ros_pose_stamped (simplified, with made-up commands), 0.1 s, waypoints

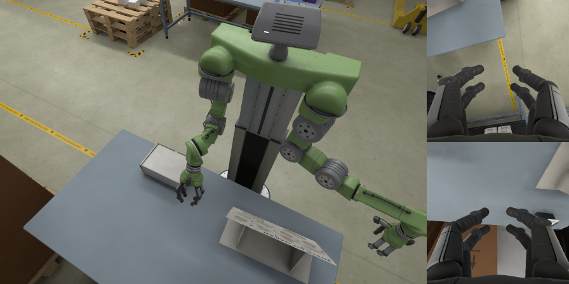R 431 -134 1022, 47 8 -88, -18 98 0, 29, tips 19 -22 146, 18 23 146, -18 23 147, -18 -23 147. L 206 642 969, 0 0 -100, -96 27 0, 50, tips 19 33 147, 18 -33 147, -18 -33 147, -18 33 147. Base. Camera 734 117 1959, -54 -26 -80, -46 89 2
right_pose: {position: {x: 0.4308, y: -0.1337, z: 1.0220}, orientation: {x: -0.087, y: 0.965, z: 0.020, w: 0.246}}
right_gripper: {position: 0.0292}
right_thumb: {thumb_x: 0.0185, thumb_y: -0.0225, thumb_z: 0.1463}
right_index: {index_x: 0.0184, index_y: 0.0227, index_z: 0.1461}
right_middle: {middle_x: -0.0184, middle_y: 0.0234, middle_z: 0.1468}
right_ring: {ring_x: -0.0184, ring_y: -0.0233, ring_z: 0.1468}
left_pose: {position: {x: 0.2058, y: 0.6415, z: 0.9688}, orientation: {x: 0.605, y: -0.797, z: -0.001, w: 0.001}}
left_gripper: {position: 0.0497}
left_thumb: {thumb_x: 0.0188, thumb_y: 0.0331, thumb_z: 0.1470}
left_index: {index_x: 0.0184, index_y: -0.0326, index_z: 0.1468}
left_middle: {middle_x: -0.0184, middle_y: -0.0329, middle_z: 0.1466}
left_ring: {ring_x: -0.0184, ring_y: 0.0328, ring_z: 0.1468}
base: {forward: 0.0000, left: 0.0000, turn_left: 0.000}

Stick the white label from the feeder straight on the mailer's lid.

right_pose: {position: {x: 0.4617, y: -0.1157, z: 1.0128}, orientation: {x: -0.086, y: 0.965, z: 0.021, w: 0.246}}
right_gripper: {position: 0.0294}
right_thumb: {thumb_x: 0.0185, thumb_y: -0.0227, thumb_z: 0.1464}
right_index: {index_x: 0.0184, index_y: 0.0230, index_z: 0.1462}
right_middle: {middle_x: -0.0184, middle_y: 0.0233, middle_z: 0.1461}
right_ring: {ring_x: -0.0184, ring_y: -0.0234, ring_z: 0.1460}
left_pose: {position: {x: 0.2050, y: 0.6401, z: 0.9698}, orientation: {x: 0.604, y: -0.797, z: -0.002, w: 0.003}}
left_gripper: {position: 0.0491}
left_index: {index_x: 0.0184, index_y: -0.0329, index_z: 0.1471}
left_middle: {middle_x: -0.0184, middle_y: -0.0316, middle_z: 0.1467}
left_ring: {ring_x: -0.0184, ring_y: 0.0331, ring_z: 0.1469}
base: {forward: -0.0002, left: -0.0003, turn_left: 0.000}
